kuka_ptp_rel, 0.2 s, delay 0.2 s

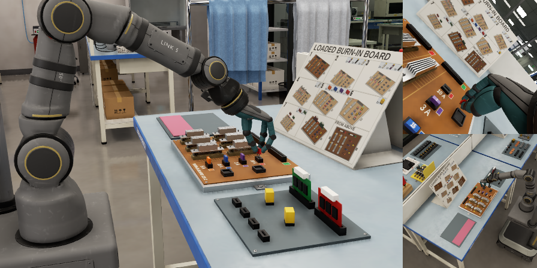R joints 1 6 10 114 -19 21 24, 520 65 866, 6 0 -100, 100 0 6, 1, tips 12 32 104, 18 44 106, 3 47 105. Torso joints 395. Base. Camera 143 -912 1185, 23 94 -26, 97 -25 -3

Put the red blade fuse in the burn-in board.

PTP_REL {A1 0.94, A2 0.97, A3 1.70, A4 -0.36, A5 -2.63, A6 0.04, A7 2.70}
GRIP(0.4)
